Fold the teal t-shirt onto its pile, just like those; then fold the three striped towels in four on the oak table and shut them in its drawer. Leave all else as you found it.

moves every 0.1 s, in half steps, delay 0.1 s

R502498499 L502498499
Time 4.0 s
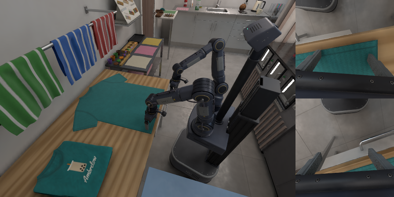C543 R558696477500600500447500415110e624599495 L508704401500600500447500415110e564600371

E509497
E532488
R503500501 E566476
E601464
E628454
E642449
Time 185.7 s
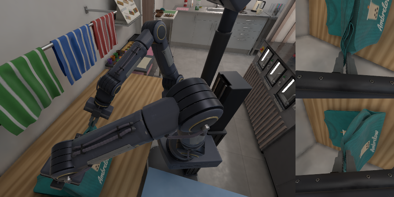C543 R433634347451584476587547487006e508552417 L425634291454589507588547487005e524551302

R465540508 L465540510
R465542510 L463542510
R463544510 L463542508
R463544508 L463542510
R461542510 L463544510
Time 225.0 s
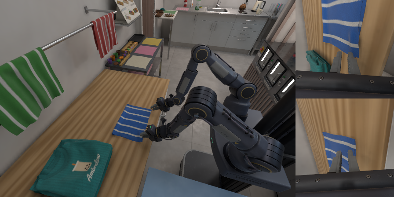C543 R509694429426563522560578481014e575584432 L491694370426563524560578481018e547583334

R488478501502504508540 L483478508504514509540
R484482502502504508539 L476484514504516507533
R476486501504506507500 L469490515504516507500
R468488503504506507500 L463490519504518507500
R458490505504506509500 L460492523506520509500
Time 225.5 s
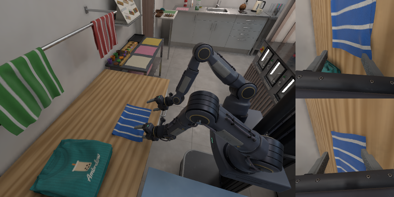C543 R506689429423558525555581481076e576582430 L487689372426557534552582476080e545582327

R454490506504506509500e484520491 L459492526506520509500
R452492507504508509500 L463494525504520509500
R453494509504508509500 L465494526500520508500
R453496509507504505500 L465498524498520509500e483528489
R453498511511500502500 L465498528496520511500e485528495
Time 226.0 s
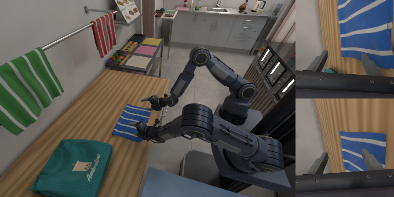C543 R493687431420551533547586481080e571587426 L475687379429550550540586470080e540589320

R451500511514498499500 L467502526494518512500e484532491
R451504511514496497500 L467502526494518510500e483534489
R455504510514496497500 L470504523494518510500
R461506511514498497500 L474504520494518510500
R473508506512498499500 L484506518496518509500
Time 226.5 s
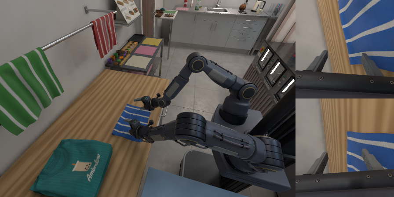C543 R480688433420548537548587491080e567593420 L466688385434547559527588460080e536596318

R483510506510498500500 L488506511496516509500
R493514504508500498500 L495512507495512507500
R500520502504500499500 L499514504497508505500
R502524502 L502524502
R502526502 L502532502
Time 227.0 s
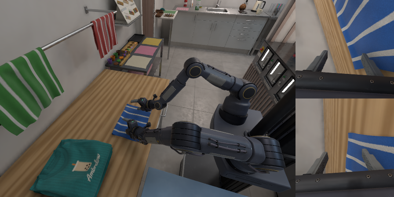C543 R475692434420545540549587499080e564599416 L462691388438545564516587454080e533603314

R502516500 L502522502
R504508499
hold
hold
R498500500500498500500 L508500498500498500500
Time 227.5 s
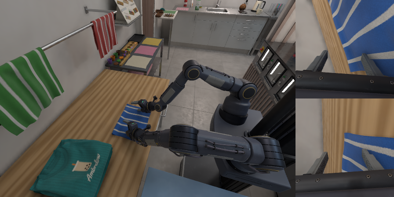C543 R476695434420545540549587499080e563602416 L462695388439545565515587454080e532607314

R496500501500494500500 L515500495500496500500
R494500499500490500500 L521500493500494500500
R492500500500490500500 L525500492500492500500
R487500499500488500500 L529500491500490500500
R485500497498486500500 L531500491500488498500
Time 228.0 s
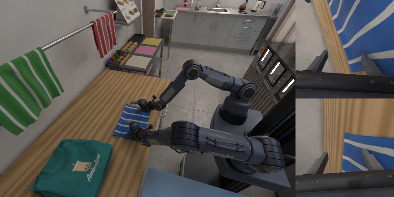C543 R474695434418545536549587502080e563602418 L466695387436545563517588455080e533604317

R485500495498486500500 L533502491498488498500
R484500493500484500500 L533500492498488500500
R486500493500484500500 L535500492500488500500
R486500493500484500500 L536500494500486500500
R486500491500486500500 L534500496500486500500
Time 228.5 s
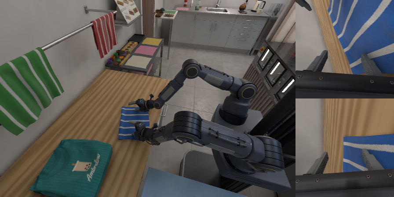C543 R470695433414545525548587508080e563603423 L473695385430545556522587457080e536599323

R485500489500486500500 L532500497500488500500
R487500489498486500500 L530502497500490498500
R490500490498488500500 L526500498500490498500e511492528
R494500491500490500500 L522500499498492500500
R494500491500492500500 L520500499498494500500
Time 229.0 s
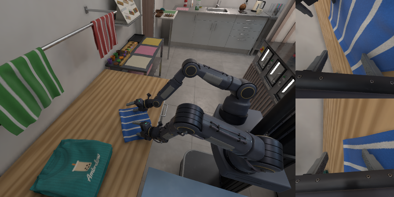C543 R466695430412545515547587513080e564605427 L480695384425545548526587459080e538596329

R497500495 L512500497500496500500
R500500498500498500500
hold
hold
R497500497498496500500 L506500501500498500500
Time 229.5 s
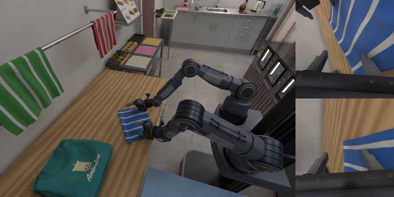C543 R465695429412545512547587515080e564606429 L483695384423545546527587460080e539596332

R492500494500494500500 L511500502500494500500
R488500491500492500500 L515500503500492498500
R485500489500490500500 L515500505500492498500
R483500487498488500500 L518500506500492500500
R482500486500486500500 L520500508500490500500
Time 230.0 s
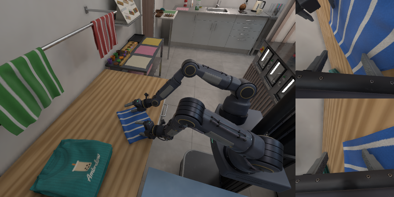C543 R463695428411546508546587517080e564607431 L484695385422545543529587461080e540595335

R482500484500486500500 L520500508500488500500
R481500482500486500500 L521500510500486500500
R481500480498484500500 L521500512500486500500
R481500478498482500500 L523500511500486500500
R484500475500482500500 L525500513500486500500
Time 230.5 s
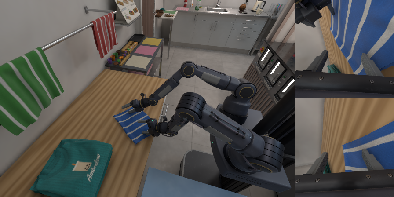C543 R458695424411546497544587522080e564612436 L489695387418545535533587464080e543595342

R489500472500484502500 L527500512500486498500
R493500469500484502500 L531500511500486498500
R497500470500484500500 L531500511500488500500
R501500467500484500500 L531500511500488500500
R505500466498484500500 L531500511500488500500
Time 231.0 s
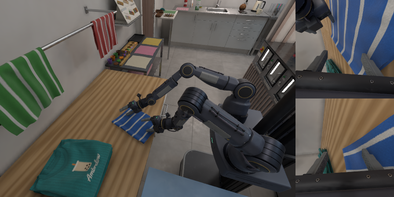C543 R455695417412545483540587529080e566619442 L495695390414545523537587468080e546595349

R507500468498484500500 L529500512500488500500
R509500469500486500500 L529500510500488500500
R511500469500486500500 L527500510502488500500
R513500468500488500500 L524500507502490500500
R513500475500490500500 L522500507500492500500
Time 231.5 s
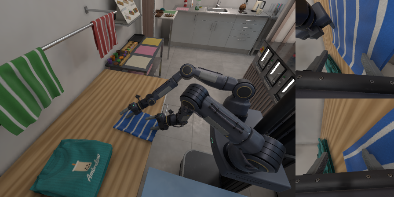C543 R456695410415545472535587534080e568626448 L502695393412545514540587472079e550596356

R511500477500492500500 L519500504500494500500
R507500486 L511500502
hold
L502500500
hold
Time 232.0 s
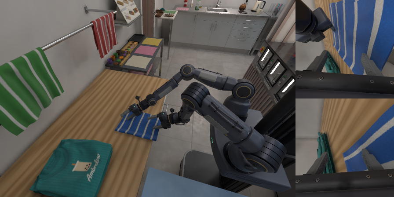C543 R458695406417545468533587536080e569628450 L506695394411545510541587474079e551597358

hold
R503496497
R503484497 L502492500
R503468495498500498500 L502484500
R505464497496504501500 L500478500
